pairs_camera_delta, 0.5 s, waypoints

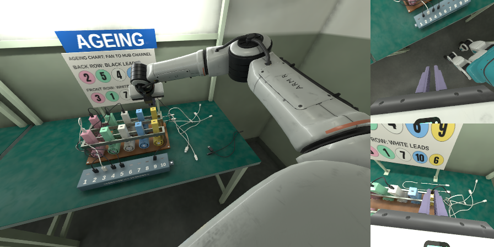R -175 -108 640, -14 16 98, 97 -16 17, 11. L -384 176 142, 0 74 67, 100 3 -3, 14. Base. Head -31 42. Camera 566, 0 -74 -67

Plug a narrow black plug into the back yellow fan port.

R: position x=-1 y=+6 z=+12 rotation rx=+0.5 ry=-1.1 rz=-0.3 grip=-11 | L: position x=+0 y=+0 z=+0 | base forward=+0 left=+0 turn_left=+0.0 | head pan=-0.1 tilt=+0.0
